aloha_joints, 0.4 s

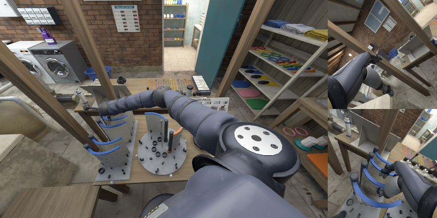R joints 76 13 -100 60 42 -60 108, 717 -85 1008, 16 21 -96, 80 -59 1, 34, tips 15 22 124, 24 71 125, 6 71 125, -10 41 66, -21 39 60. L joints 62 39 -33 76 61 -53 -18, 749 288 1282, 50 -4 -87, -75 49 -45, 96, tips 15 12 123, 21 -106 124, 4 -106 125, -13 -107 122, -28 -104 102. Torso joints 878. Base. Head -40 46. Camera 112 -52 1590, 53 -45 -72, -64 -77 0
[1.084, 0.685, -0.576, 1.323, 1.065, -0.929, -0.320, 1.00, 0.015, 0.012, 0.123, 0.021, -0.106, 0.124, 0.004, -0.106, 0.125, -0.013, -0.107, 0.122, -0.028, -0.104, 0.102, 1.318, 0.232, -1.751, 1.041, 0.732, -1.054, 1.890, 0.35, 0.015, 0.022, 0.124, 0.024, 0.071, 0.125, 0.006, 0.071, 0.125, -0.010, 0.041, 0.066, -0.021, 0.039, 0.060, 0.878, 0.000, 0.000, 0.000, -0.699, 0.803]

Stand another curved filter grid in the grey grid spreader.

[1.084, 0.685, -0.576, 1.322, 1.065, -0.929, -0.321, 1.00, 0.015, 0.012, 0.123, 0.021, -0.106, 0.124, 0.004, -0.106, 0.125, -0.013, -0.107, 0.122, -0.028, -0.104, 0.102, 1.281, 0.215, -1.750, 0.997, 0.716, -1.021, 1.891, 0.26, 0.015, 0.026, 0.124, 0.024, 0.067, 0.125, 0.006, 0.065, 0.125, -0.010, 0.041, 0.066, -0.021, 0.039, 0.059, 0.878, 0.000, 0.000, 0.000, -0.698, 0.803]
